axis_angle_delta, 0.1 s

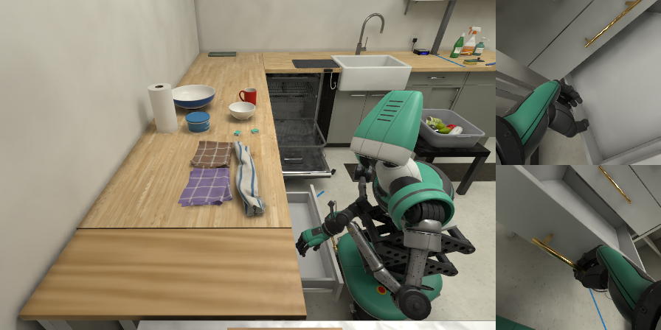R 331 -29 499, 10 1 -99, 99 1 10, 0, tips 15 52 122, 21 61 125, 5 59 124, -12 63 121, -28 70 109. L 503 189 653, -1 0 -100, -100 -1 1, 36, tips 15 -21 124, 21 -72 125, 4 -72 125, -13 -73 122, -27 -75 109. Base. Camera 729 888 1557, 3 -82 -57, -100 -2 -1

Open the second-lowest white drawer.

right position: -0.9 0.1 0.1; rotation: 0.14 0.99 -0.02 1.2; thumb: 0.2 1.5 -0.7; index: -0.1 -0.9 -0.3; middle: 0.0 -0.2 -0.1; ring: 0.0 -0.3 -0.1; little: 0.0 -0.2 0.0
left position: 0.0 0.0 0.0; gripper: 3.6; thumb: 0.0 0.0 0.0; index: 0.0 -0.1 0.0; middle: 0.0 0.0 0.0; ring: 0.0 0.1 0.0; little: 0.0 0.0 0.0
